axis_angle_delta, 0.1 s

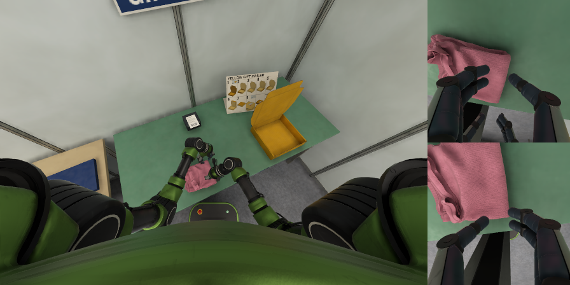R 326 1 93, 4 13 -99, 28 -95 -12, 30, tips 0 -24 146, 12 23 147, -12 24 147. L 445 52 94, -13 5 -99, 44 -89 -11, 31, tips 0 24 146, 12 -23 146, -12 -24 147. Base. Head 0 62. Camera 97 0 993, 47 0 -88, 0 -100 0

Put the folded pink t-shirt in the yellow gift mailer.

right position: 0.2 -0.5 -2.5; rotation: 0.66 0.54 0.52 3.8; gripper: 3.0; thumb: 0.0 -0.1 0.0; index: 0.0 0.1 0.0; middle: 0.0 0.0 0.0
left position: 0.1 -0.6 -2.6; rotation: 0.99 0.02 0.14 3.5; gripper: 3.1; thumb: 0.0 0.0 0.0; index: 0.0 0.0 0.0; middle: 0.0 -0.1 0.0
base: 0.0 0.0 0.0
